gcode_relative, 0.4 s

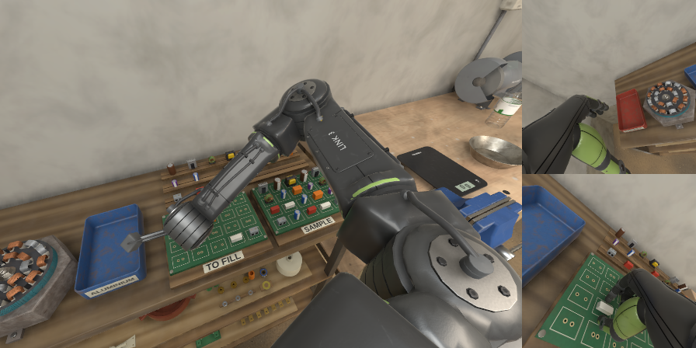R 436 -141 25, 1 -3 -100, 93 -37 2, 14, tips 15 27 124, 16 66 125, 6 45 64, -10 42 58, -22 41 52. L 462 372 329, 0 0 -100, -100 0 0, 96, tips 15 12 123, 21 -106 124, 4 -106 125, -13 -107 122, -28 -104 102. Base. Head -42 43. Camera 85 -53 546, 54 -48 -69, -66 -75 0

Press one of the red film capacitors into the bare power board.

T1 G91 G1 X22.3 Y-15.6 Z21.2 A0.0 B-0.1 C0.2 S19.4
T1 M100 (thumb) 0.0 1.3 0.5
T1 M100 (index) 0.0 -1.5 1.1
T1 M100 (middle) 0.0 -0.3 6.0
T1 M100 (ring) 0.1 -1.1 3.8
T1 M100 (little) 0.2 -0.5 3.1
